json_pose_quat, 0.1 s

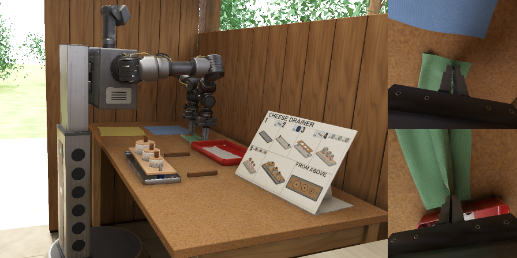R 548 -129 37, 0 0 -100, 99 -13 0, 2. L 591 87 38, 0 0 -100, 99 -13 0, 6. Base. Camera -469 -1709 458, 50 84 -19, 86 -50 6
{"right": {"position": [0.548, -0.129, 0.037], "rotation": [0.001, -0.750, -0.661, -0.001], "gripper": 0.002}, "left": {"position": [0.591, 0.087, 0.038], "rotation": [0.002, -0.751, -0.660, 0.001], "gripper": 0.006}, "base": [0.000, 0.000, 0.000]}

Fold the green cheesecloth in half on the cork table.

{"right": {"position": [0.548, -0.130, 0.038], "gripper": 0.014}, "left": {"gripper": 0.014}}
